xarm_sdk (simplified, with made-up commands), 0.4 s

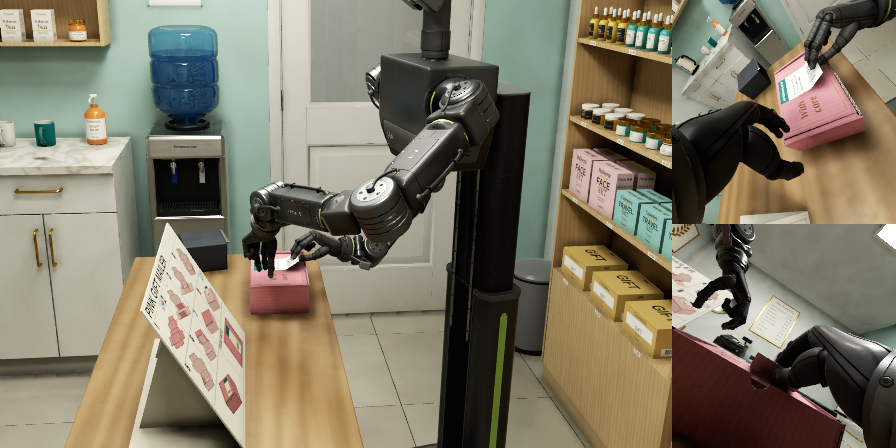R 340 -119 90, 89 3 -45, 45 -12 88, 0, tips 12 36 104, 19 44 105, 7 44 104, -9 36 47, -18 35 42. L 445 11 121, -1 10 -100, -10 99 10, 44, tips 13 -11 105, 20 -68 105, 5 -68 105, -8 -34 55, -18 -33 50. Base. Camera 801 1561 768, -30 -90 -32, -95 31 1
right.set_servo_cartesian([339.5, -119.2, 89.5, 116.9, -7.1, 88.3])
right.set_gripper_position(0)
right.move_thumb(12.3, 36.0, 103.8)
right.move_index(19.3, 44.0, 104.6)
right.move_middle(7.2, 43.6, 104.3)
right.move_ring(-8.8, 36.0, 47.1)
right.move_little(-18.3, 35.3, 42.5)
left.set_servo_cartesian([444.5, 10.6, 121.2, 174.4, 0.2, -174.4])
left.set_gripper_position(465)
left.move_thumb(12.8, -10.8, 104.5)
left.move_index(20.0, -67.5, 105.3)
left.move_middle(5.4, -67.6, 105.0)
left.move_ring(-8.2, -33.6, 55.4)
left.move_little(-18.3, -33.0, 49.9)
base.move(0.0, 0.0, 0.0)

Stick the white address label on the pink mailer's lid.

right.set_servo_cartesian([339.7, -119.1, 89.5, 116.9, -7.1, 88.3])
right.move_thumb(11.8, 53.5, 95.6)
right.move_index(17.7, 34.3, 100.0)
right.move_middle(5.0, 35.5, 100.1)
right.move_ring(-9.0, 36.2, 47.1)
right.move_little(-17.9, 34.8, 42.8)
left.set_servo_cartesian([422.6, -66.9, 111.9, 174.3, 0.2, -174.5])
left.set_gripper_position(469)
left.move_thumb(12.7, -10.8, 104.1)
left.move_middle(5.4, -67.7, 104.9)
left.move_ring(-9.0, -33.6, 55.5)
left.move_little(-18.1, -32.2, 49.9)
base.move(0.1, 0.0, 0.0)
